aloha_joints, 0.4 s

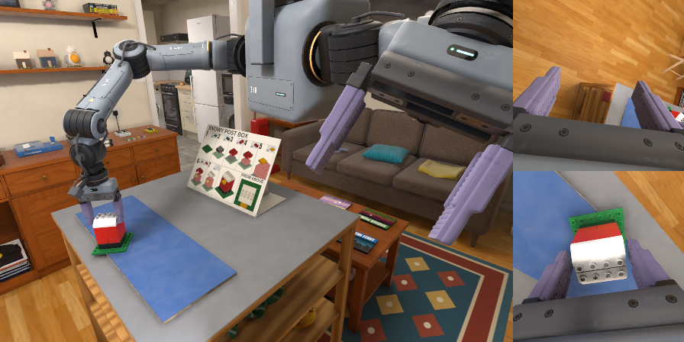R joints 93 26 -126 82 -56 7 -100, 532 -204 109, 0 0 -100, 92 -39 0, 73. L joints 77 125 -56 130 -65 15 -44, 325 531 452, 59 -3 -80, 38 -87 32, 94. Torso joints 748. Base. Camera 508 658 551, -46 -80 -38, -86 51 -2
[1.348, 2.177, -0.984, 2.273, -1.140, 0.260, -0.761, 1.00, 1.620, 0.449, -2.192, 1.435, -0.984, 0.122, -1.737, 0.78, 0.748, 0.000, 0.000, 0.000]

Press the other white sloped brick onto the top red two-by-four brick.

[1.348, 2.177, -0.987, 2.274, -1.138, 0.258, -0.761, 1.00, 1.648, 0.464, -2.184, 1.461, -1.005, 0.130, -1.732, 0.80, 0.749, 0.000, 0.000, 0.000]
